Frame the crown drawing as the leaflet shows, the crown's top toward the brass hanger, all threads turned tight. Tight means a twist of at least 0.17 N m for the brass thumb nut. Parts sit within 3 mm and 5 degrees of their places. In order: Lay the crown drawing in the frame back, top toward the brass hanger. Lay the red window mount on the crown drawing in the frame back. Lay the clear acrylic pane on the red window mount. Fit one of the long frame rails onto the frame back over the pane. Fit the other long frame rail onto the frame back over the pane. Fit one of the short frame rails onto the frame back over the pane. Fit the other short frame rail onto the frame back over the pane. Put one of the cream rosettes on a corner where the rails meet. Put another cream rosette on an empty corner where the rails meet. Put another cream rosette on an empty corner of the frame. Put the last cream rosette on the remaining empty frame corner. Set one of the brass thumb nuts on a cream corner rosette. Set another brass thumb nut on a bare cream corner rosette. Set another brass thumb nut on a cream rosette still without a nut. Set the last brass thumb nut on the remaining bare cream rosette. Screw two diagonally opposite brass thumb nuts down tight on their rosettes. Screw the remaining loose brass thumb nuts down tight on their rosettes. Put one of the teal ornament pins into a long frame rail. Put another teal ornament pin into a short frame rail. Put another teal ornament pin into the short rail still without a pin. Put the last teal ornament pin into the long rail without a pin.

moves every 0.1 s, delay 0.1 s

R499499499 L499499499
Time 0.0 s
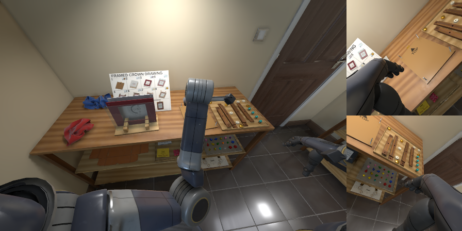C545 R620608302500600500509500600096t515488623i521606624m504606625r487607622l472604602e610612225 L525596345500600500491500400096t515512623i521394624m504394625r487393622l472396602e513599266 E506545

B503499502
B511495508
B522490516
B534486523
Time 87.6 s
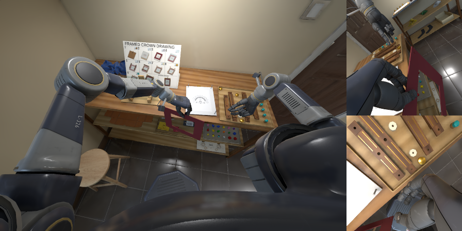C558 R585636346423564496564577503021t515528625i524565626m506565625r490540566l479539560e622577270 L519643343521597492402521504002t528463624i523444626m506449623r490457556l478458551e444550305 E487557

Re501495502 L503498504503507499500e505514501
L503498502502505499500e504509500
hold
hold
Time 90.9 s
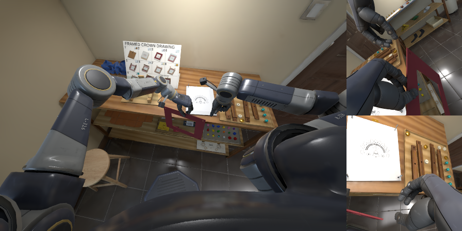C558 R554627336484596478560527576021t515528625i524565626m506565625r490540566l479539560e617560292 L521642345520598491403521513001t531463624i522444626m506450622r490457556l478458551e447556305 E487557

R469505498506490496500e481503529
R469507498506490496500e479505529
R473506498505491496500e479505526
R480504499504493498500e483504518
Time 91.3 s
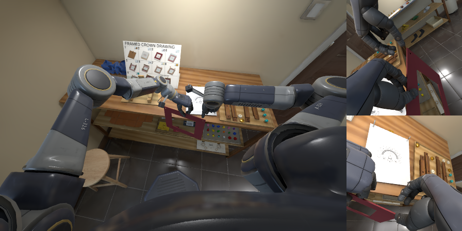C558 R542629335493598484550517585021t515528625i524565626m506565625r490540566l479539560e609560304 L521642345520597491403521513001t531463624i522444626m506450622r490457556l478458551e447556305 E487557

R488503499502496499500
R494501498
R498500499
R499500499501500500500
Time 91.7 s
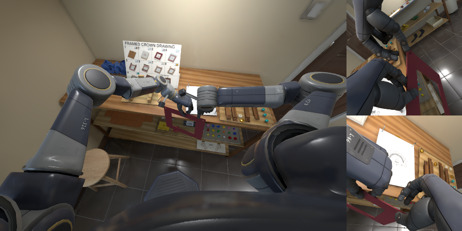C558 R537630335495599486545514588021t515528625i524565626m506565625r490540566l479539560e604561309 L521642345520598491403521513001t531463624i522444626m506450622r490457556l478458551e447555305 E487557

hold
hold
R498506499
R496514500499499499500
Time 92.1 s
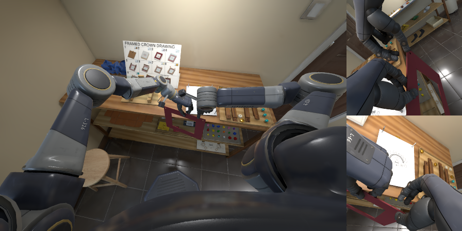C558 R537630335495599487545514588021t515528625i524565626m506565625r490540566l479539560e604561309 L521642345520598491403521513001t531463624i522444626m506450622r490457556l478458551e447555305 E487557

R495517499
R496515498
R498512498
R499509497e498504501
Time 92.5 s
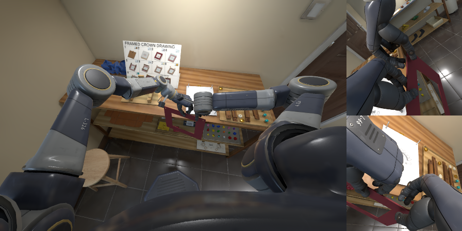C558 R536637335496599486545514588021t515528625i524565626m506565625r490540566l479539560e602565311 L521642345520597491403521513001t531463624i522444626m506450622r490457556l478458551e447555305 E487557

R500505498e498500501
hold
hold
R499499499t500506500i500495500m501496500
Rt500507500i500494500
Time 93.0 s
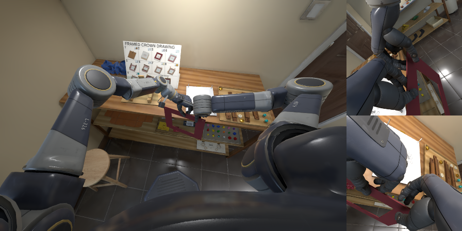C558 R536640335496599486545514588021t515528625i524565626m506565625r490540566l479539560e601566311 L521643345520597491403521513001t531463624i522444626m506450622r490457556l478458551e447556305 E487557

Ri500494500m500495500
Rt500506500i500494500m500495500
Rt500506500i500494500m500495500
Rt500506500i500494500m500495500
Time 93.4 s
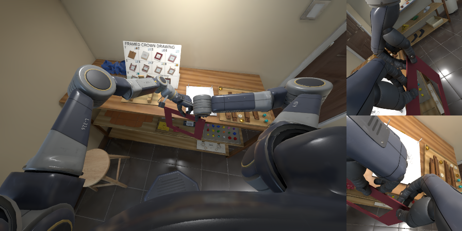C558 R536640335496599486545514588008t515535625i524558626m506559625r490540566l479539560e601567311 L521643345520597491403521513001t531463624i522444626m506450622r490457556l478458551e447556305 E487557

Rt500506499i500494499m500495500
Rt500502499i499498499m500495500
Rt501509497i498494498m500497499
Rt503525490i496488495m499491495r500500497l500501498
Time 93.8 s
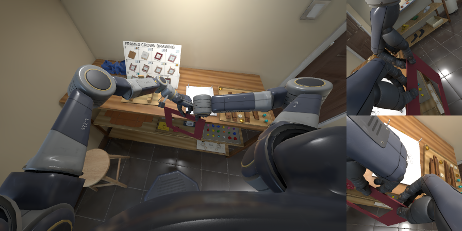C558 R536640335496599486545514588000t515539625i525554626m507554626r490540566l479539560e601566311 L521643345520598491403521513001t531463624i522444626m506450622r490457556l478458551e447556305 E487557

Rt505538480i495481491m498485490l501500497
Rt506540477i495479490m498483489r500500497
Rt506540477i495478490m498483489r500500497l501501497
Rr500500497l501501498 L499499499t491487496
